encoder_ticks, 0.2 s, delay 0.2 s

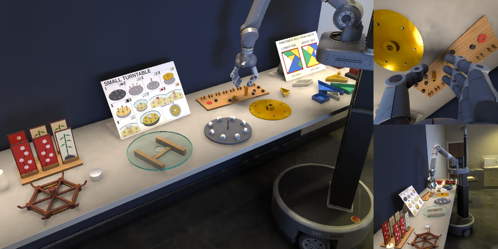R joints 5 44 14 119 -37 21 28, 521 56 134, 5 0 -100, 100 4 5, 35, tips 0 -30 176, 30 29 178, 0 29 179, -30 29 178. Torso joints 950. Base. Camera 79 1804 972, 35 -77 -53, -92 -40 -4
2106,2547,2202,3403,1624,2281,2365,35,0,-30,176,30,29,178,0,29,179,-30,29,178,950,0,0,2048

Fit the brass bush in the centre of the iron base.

2201,2578,2179,3400,1609,2232,2298,36,0,-30,176,30,29,178,0,29,179,-30,29,178,950,0,0,2048
